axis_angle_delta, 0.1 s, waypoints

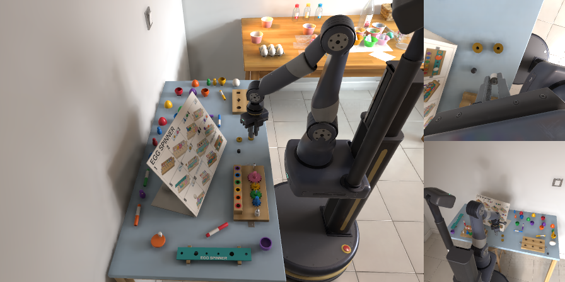R 322 -55 90, 0 0 -100, -86 -51 0, 16. Base. Camera 407 874 957, 8 -71 -70, -100 -6 -5

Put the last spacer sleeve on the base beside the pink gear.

position: -0.2 13.6 -0.7; rotation: 0.86 0.10 0.50 1.0; gripper: 0.0
base: 0.0 0.0 0.0
